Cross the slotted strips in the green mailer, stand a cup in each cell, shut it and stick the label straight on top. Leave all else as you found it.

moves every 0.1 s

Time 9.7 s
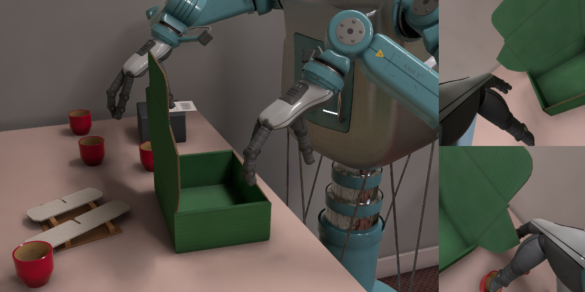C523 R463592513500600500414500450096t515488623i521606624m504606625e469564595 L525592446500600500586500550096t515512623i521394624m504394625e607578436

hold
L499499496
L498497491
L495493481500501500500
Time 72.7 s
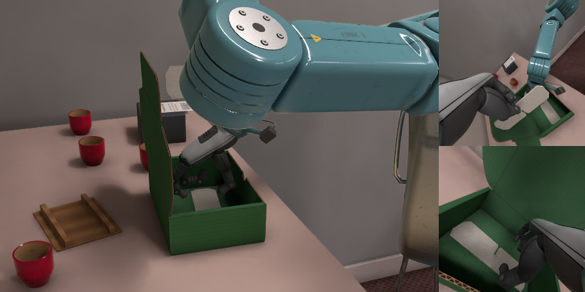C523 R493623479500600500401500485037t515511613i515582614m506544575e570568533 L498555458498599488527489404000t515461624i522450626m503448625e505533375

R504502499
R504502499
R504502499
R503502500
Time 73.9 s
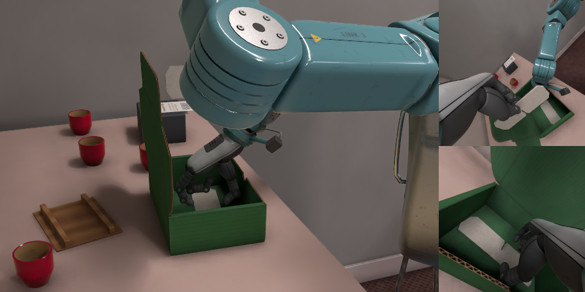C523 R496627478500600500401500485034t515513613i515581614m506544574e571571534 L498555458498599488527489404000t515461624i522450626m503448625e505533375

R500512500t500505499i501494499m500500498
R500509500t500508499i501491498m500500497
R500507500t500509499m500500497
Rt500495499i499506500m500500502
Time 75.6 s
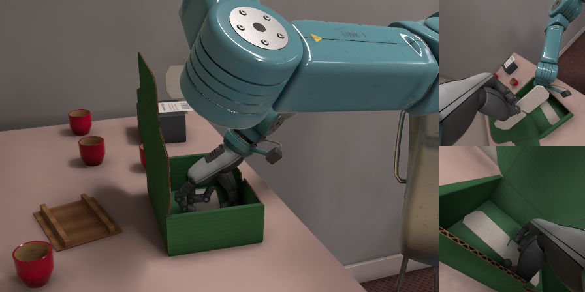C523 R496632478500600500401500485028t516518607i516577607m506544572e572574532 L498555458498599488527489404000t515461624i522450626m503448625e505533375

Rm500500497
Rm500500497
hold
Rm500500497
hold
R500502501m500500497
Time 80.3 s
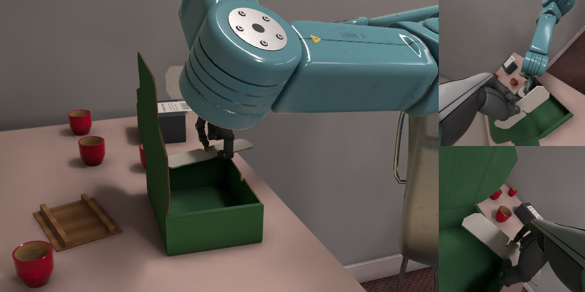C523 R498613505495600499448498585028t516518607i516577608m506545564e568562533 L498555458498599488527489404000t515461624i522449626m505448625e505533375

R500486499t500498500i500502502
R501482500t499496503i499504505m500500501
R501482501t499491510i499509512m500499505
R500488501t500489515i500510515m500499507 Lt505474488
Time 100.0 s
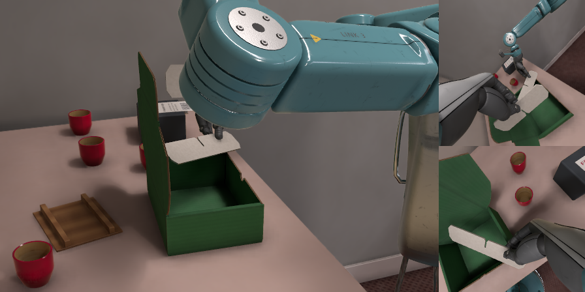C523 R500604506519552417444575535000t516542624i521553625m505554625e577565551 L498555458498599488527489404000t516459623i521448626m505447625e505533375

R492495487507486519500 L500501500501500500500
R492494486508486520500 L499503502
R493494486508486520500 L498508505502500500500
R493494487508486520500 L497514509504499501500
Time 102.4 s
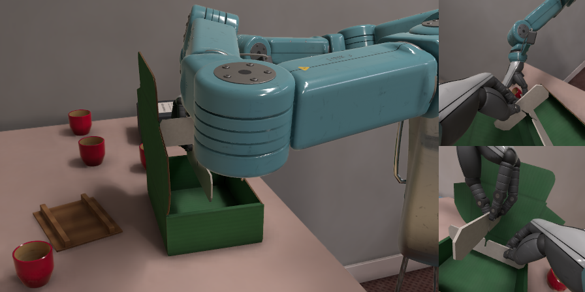C523 R489602489495588453403484481000t516542624i521553625m505554625e578570550 L492583475494598517525518405000t515459623i521448626m504447625e506545372

R501524500500499499500 L500523499m500514492
R500529500 L500530499
R500531500 L499532499
R500528500 L499529500m496511494e499503502
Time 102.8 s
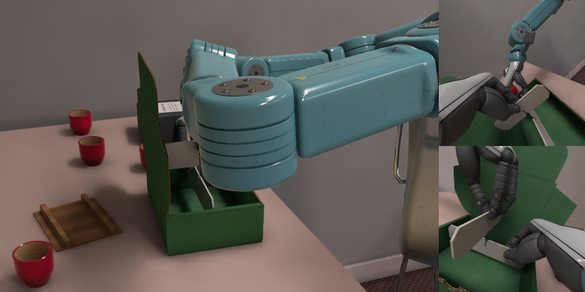C523 R489613489496588453403485481000t516542624i521553625m505554625e580575548 L492594475494598518525519405000t516459623i521449626m509448625e507548371

R500521500 L499523500e499503502
R500514500 L499517500
R500510500 L500516499t507464479m500513492
R500507500 L500513500
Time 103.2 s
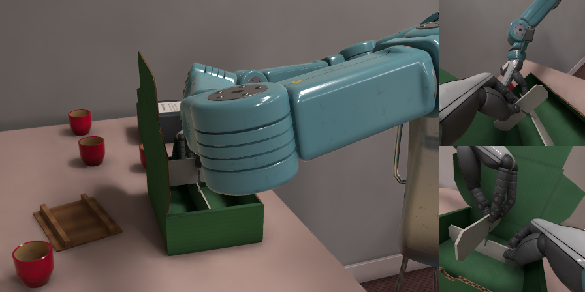C523 R489620489495588453403485481000t516542624i521553625m505554625e580579546 L492603475494598518525519405000t516459623i521448626m504448625e507550371

L499509500
R500501500 L499505500
hold
hold
hold
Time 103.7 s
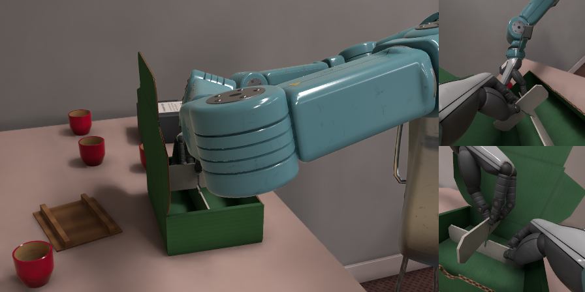C523 R489621489495588453403485481000t516542624i521553625m505554625e580579546 L491605475494598518525519405000t516459623i521448626m504448625e507551372

L500503500
R500501500 L501506500500500499500
L501508500
L500508500
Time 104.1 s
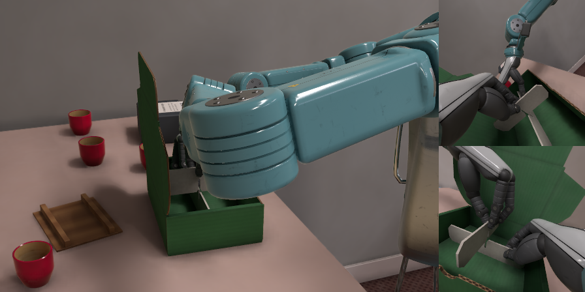C523 R489621489495588453403485481000t516542624i521553625m505554625e580579545 L492608475495598518525519405000t516459623i521448626m504448625e507551372

L500509500
L500509500
L500509499
L500510499
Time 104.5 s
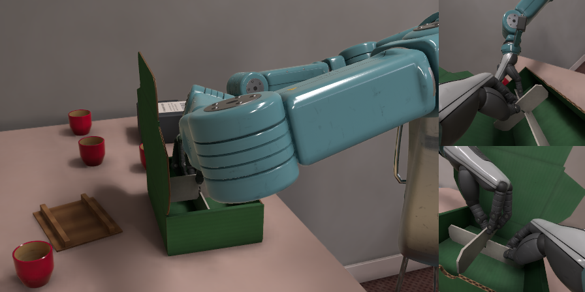C523 R489621489495588453403485481000t516542624i521553625m505554625e580579545 L492611475495598518525519405000t516459623i521448626m504448625e507553372

L500509500
L500508500
L500507500
L500507500
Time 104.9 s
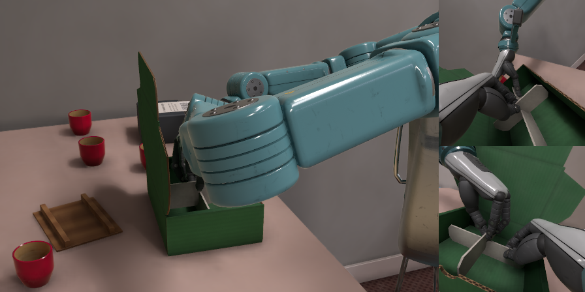C523 R489621489495588453403485481000t516542624i521553625m505554625e580579545 L492614475495598518525519405000t516459623i521448626m504448625e507554373

L500506500
L500506500
L500505500
L499506500t506464480
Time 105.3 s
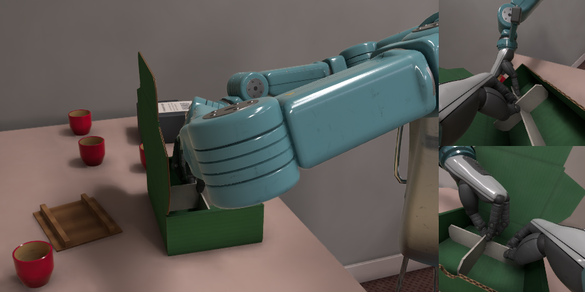C523 R489621489495588453403485481000t516542624i521553625m505554625e580579545 L492615475495598519525519405000t516459623i521448626m504448625e507555373

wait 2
L499508499
L499510499
L499511499
L498513499t505464479i497528484
hold
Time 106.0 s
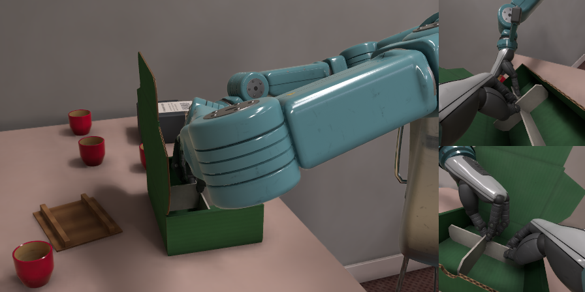C523 R489621489495588453403485481000t516542624i521553625m505554625e580579545 L492615475495598519525520405000t516459623i521448626m504447625e507555373

hold
hold
L499509499
L499505499
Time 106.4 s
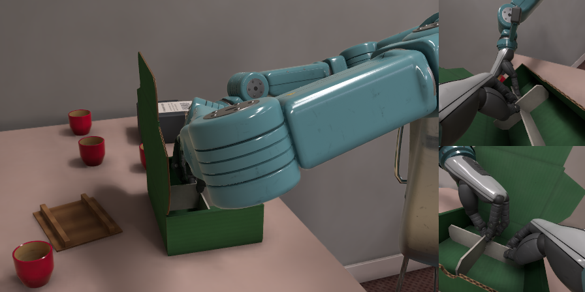C523 R489621489495588453403485481000t516542624i521553625m505554625e580579545 L492615475495598519525519405000t515458623i522448626m504447625e507555373

L499502500
L499501500
L499500500
hold
hold
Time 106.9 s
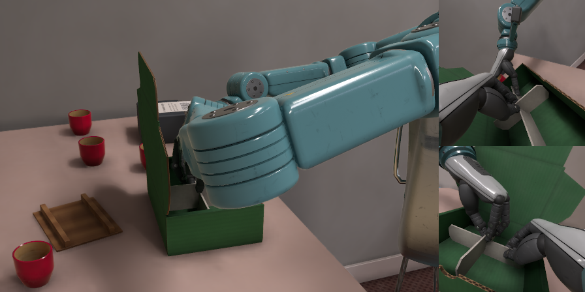C523 R489621489495588453403485481000t516542624i521553625m505554625e580579546 L492615475495598518525519405000t515459623i522448626m504447625e507555373

hold
L500500500t504472486i497522489m500511494
L500498500t501490496i499508497m500504498
L500493500t500501500i500499500m501500500
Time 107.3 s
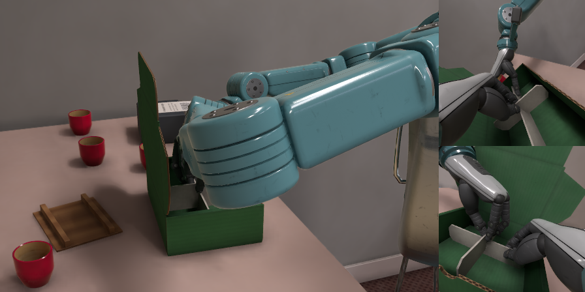C523 R489621489495588453403485481000t516542624i521553625m505554625e580579545 L492615474495598518525519405000t515460623i522448626m503447625e507554373

L500489500499500500500t500501500i500499500m501498500
L499486503495500499500t500501500i500498500m501498500
L498487505491500497500t500501500i500498500m500497500
L499491504492500498500t500505500i500493500m500495500
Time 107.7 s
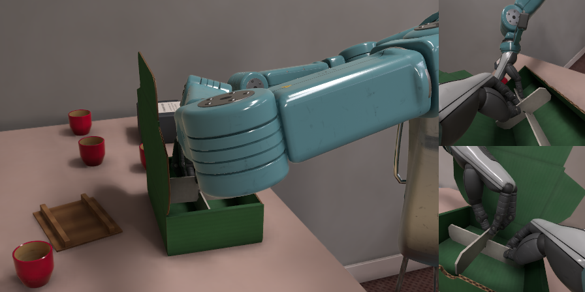C523 R489621489495588453403485481000t516542624i521553625m505554625e580579546 L491610475497599510525510404003t515462624i522445626m504443626e505553375

Lt500507500i500493499m500495500
hold
Lt500502501
Li499499500
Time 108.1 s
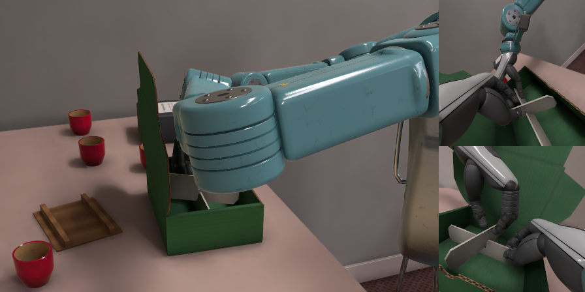C523 R489621489495588453403485481000t516542624i521553625m505554625e580579546 L491609475497600508525509404014t515468624i522439625m505439626e504552376

L502501500500502502500
L505502500499507505500
L506504500498508505500
L504505500499505503500
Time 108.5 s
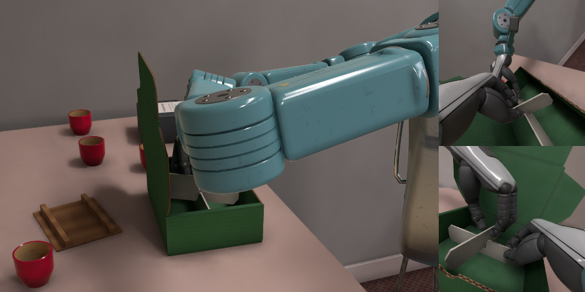C523 R489621489495588453403485481000t516542624i521553625m505554625e580579546 L493610475493599507518509402014t515468625i521438625m505439626e504552377

L501504500
hold
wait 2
Lt500494500i500505500m500506500
hold
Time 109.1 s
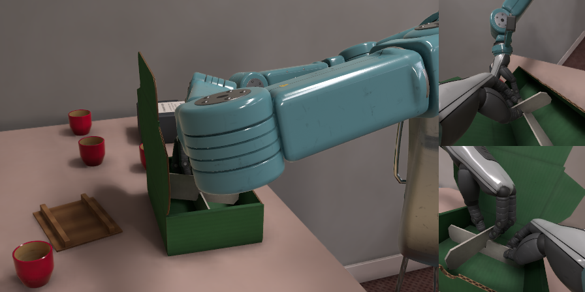C523 R489621489495588453403485481000t516542624i521553625m505554625e580579546 L493611475492599507516509402012t515467625i521439625m505440626e504553377

Lt500494500i500505500m500506500
Lt500494500i500505500m500506500
Lt500494500i500505500
Lt500498499i500506499
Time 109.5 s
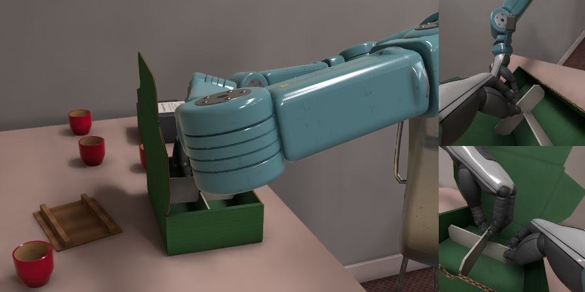C523 R489621489495588453403485481000t516542624i521553625m505554625e580579546 L493611475492599507516509402000t515461625i521445626m504447626e504553377

Lt500492497i500504498m500503498
Rt505536479m500486492 Lt502482493i499509496m500506496
Lt503472488i499513494m500508495
Lt503472487i499515493m500509495
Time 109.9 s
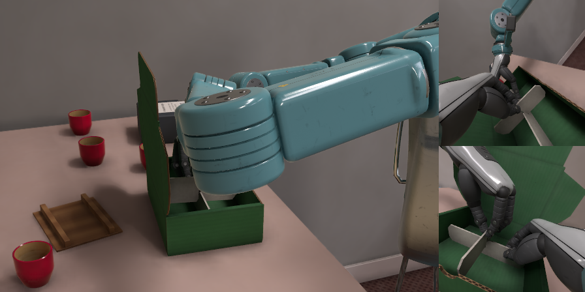C523 R489621489495588453403485481000t516542624i522553625m509553625e580579546 L493611475492599507516509402000t515459625i521446625m504448626e504553377

R500500500m497484491 Li499516493
Lm501510495
Rm498485492
Rm501489494 Lt502474488
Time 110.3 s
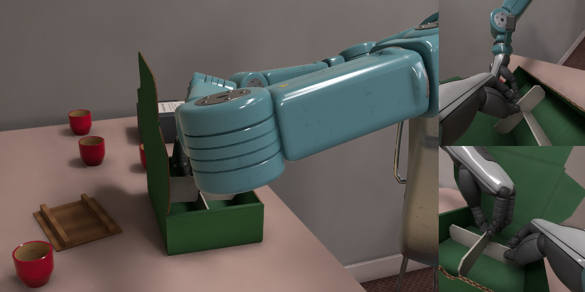C523 R489621489495588453403485481000t515542624i521553625m503553625e580579546 L493611475492599507516509402000t516458624i521446625m504447626e504553377

hold
hold
L499501499501501497500
L497501498503502494500
